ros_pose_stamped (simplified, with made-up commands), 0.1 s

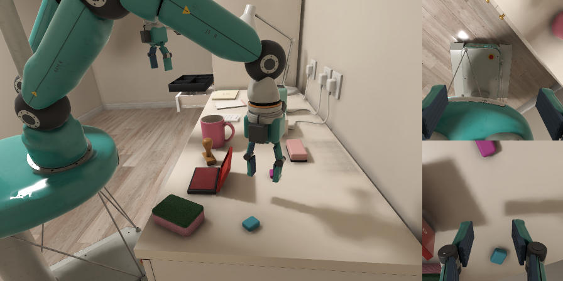R 398 -580 71, 1 0 -100, 37 -93 0, 45. L 431 -82 249, 0 0 -100, 0 -100 0, 96. Camera 50 -881 367, 52 74 -42, 79 -61 -8
right_pose: {position: {x: 0.3977, y: -0.5801, z: 0.0713}, orientation: {x: 0.982, y: 0.191, z: 0.003, w: 0.001}}
right_gripper: {position: 0.0451}
left_pose: {position: {x: 0.4312, y: -0.0819, z: 0.2488}, orientation: {x: 1.000, y: 0.000, z: -0.001, w: 0.000}}
left_gripper: {position: 0.0960}

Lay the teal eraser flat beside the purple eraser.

right_pose: {position: {x: 0.3631, y: -0.5968, z: 0.0711}, orientation: {x: 0.994, y: 0.109, z: -0.002, w: 0.002}}
right_gripper: {position: 0.0462}
left_pose: {position: {x: 0.4313, y: -0.0818, z: 0.2488}, orientation: {x: 1.000, y: 0.000, z: 0.000, w: 0.000}}
